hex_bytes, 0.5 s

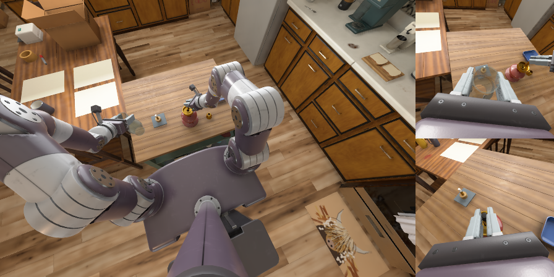R -126 721 512, -66 65 38, 49 0 87, 14. L -393 588 336, 5 62 79, 100 -1 -5, 50. Base. Camera 925, 0 93 36, 100 0 0

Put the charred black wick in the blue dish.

686CF06F763A6F79FCE1E803800809800800800867800800800
